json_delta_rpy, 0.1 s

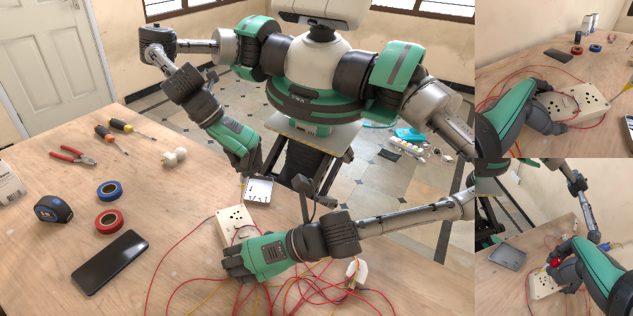R 420 25 155, -2 5 -100, -37 93 5, 3, tips 17 37 123, 25 56 126, 4 53 124, -10 41 57, -19 34 62. L 508 103 28, -27 -49 -83, -87 49 -1, 70, tips 16 -4 125, 22 -89 126, 4 -89 125, -12 -90 121, -28 -85 109. Camera 804 295 562, -62 -47 -63, -61 79 1

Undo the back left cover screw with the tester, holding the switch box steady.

{"right": {"position": {"x": 0.8, "y": 0.1, "z": 0.7}, "rotation": {"roll": 0.1, "pitch": 0.3, "yaw": -10.4}, "grip": 0.00}, "left": {"grip": 0.57}}
